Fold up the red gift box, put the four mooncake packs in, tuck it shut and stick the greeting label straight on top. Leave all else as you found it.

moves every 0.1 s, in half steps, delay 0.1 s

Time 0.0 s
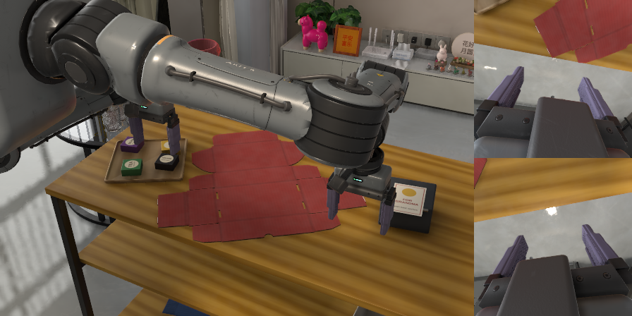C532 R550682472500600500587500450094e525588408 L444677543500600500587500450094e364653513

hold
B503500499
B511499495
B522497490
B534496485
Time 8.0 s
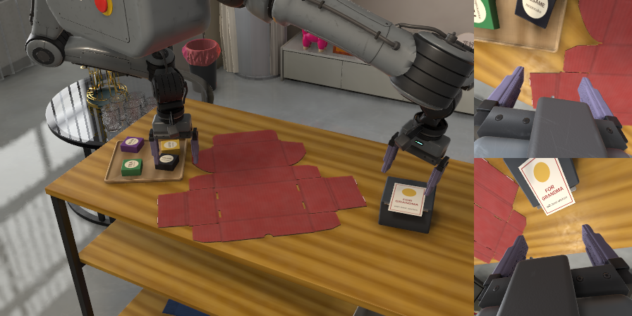C532 R582690517481598510577521439094e566592451 L450711578500600500600500496094e375632600

R411546619509474511500e511538596
R415538617507470507500e509528606
R419530614506466503500e508516614
R428522607504466499500e506502618
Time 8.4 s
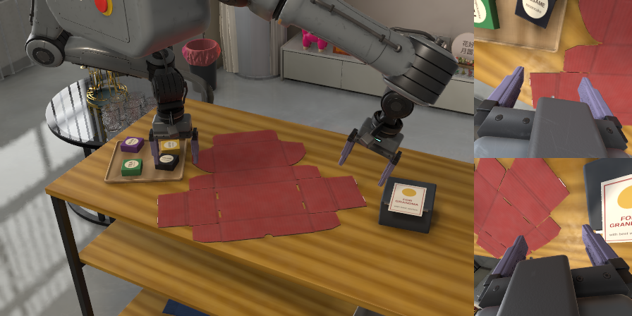C532 R563700544471595511585531457094e568601472 L450711578500600500600500496094e375632600

R440516597505464495500e500494615
R454512584503464490500e496484613
R469506574502464486500e493474608
R486500569501466482500e490466602
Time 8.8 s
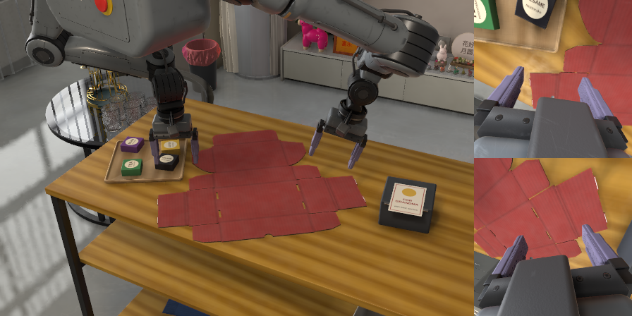C532 R549705566472596506594529483094e569600499 L450711578500600500600500496094e375632600

R500496561501468480500e487460591
R511492552501472480500e485462581
R520488547501476480500e482464568
R522488542501478480500e482466558
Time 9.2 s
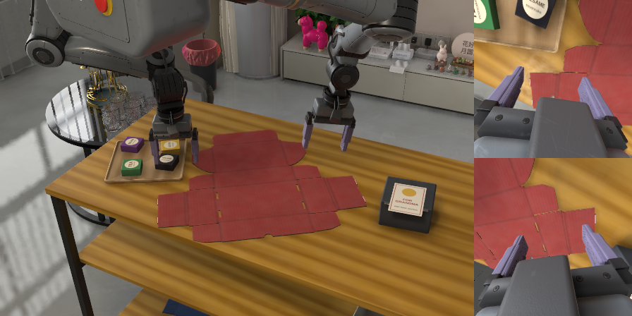C532 R548704580485599501599515508094e566592519 L450711578500600500600500496094e375632600

R521486535500482484500e483470546
R519488525500488488500e487476535
R516492516499492490500e491484523
R507496509501496494500e496492512
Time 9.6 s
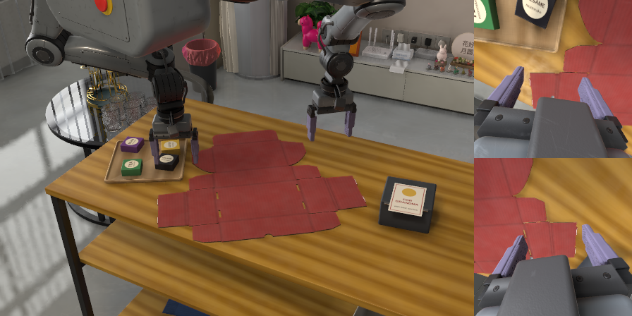C532 R553701587498600500598502521094e562585530 L450711578500600500600500496094e375632600

R502498502
hold
hold
hold
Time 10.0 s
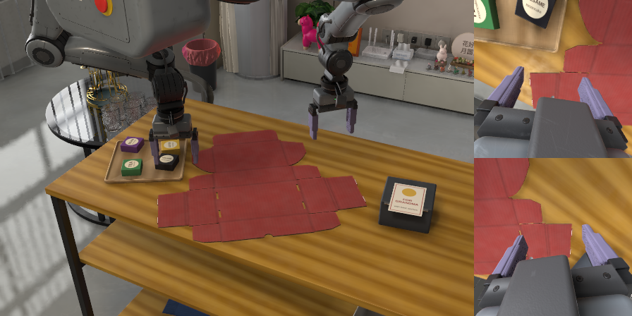C532 R554700589500600500597500523094e562584532 L450711578500600500600500496094e375632600

R496526499500500500460 L502514500500500500460
R494550501500498500460 L502528500500500500460e496496501
R490556501500498500460 L500534502500500500460e496496501
R494554499500500500500 L500534500500500500500e502496512
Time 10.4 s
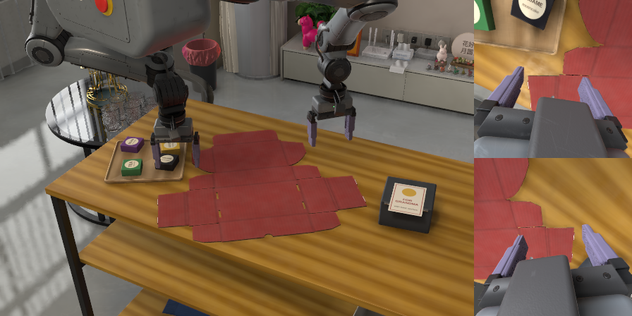C532 R553707589500600500597500524094e560588533 L450715578500600500600500496094e375632600

R496556499 L504532503502500500460e509496519
R494556501500500500460 L504532503500500500460e510498516
R492556499500500500460 L504532501500500500460
R494552501502500500460 L502530500500500500460
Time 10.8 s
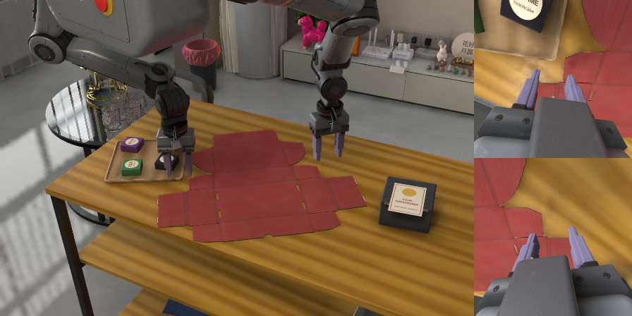C532 R552720589500600500597500524044e552596536 L451722579499600500600501496037e377631603

R498530500502500500463 L502518498500500498470
L500506500
hold
hold
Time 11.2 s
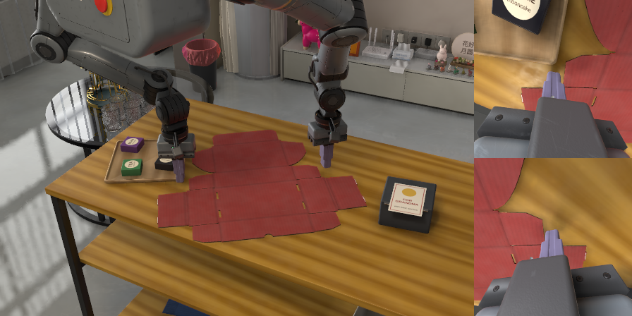C532 R551726589499600500597500524000e547602537 L451726579500600500600500496000e378631604

R500518500 L502516500
R498532500498500500500 L504532501
R496528499 L504528499
R500516502500500498500 L502516500
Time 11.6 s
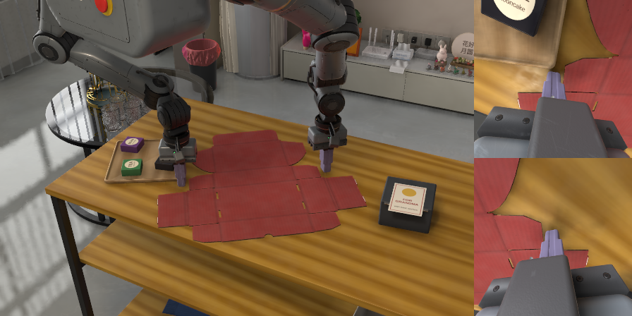C532 R551730589499600499597501524000e543605538 L452730579500600500600500496000e379632604

hold
hold
hold
R490502499 L510502499500500500500
R482500498502500500500 L520500501502500500500
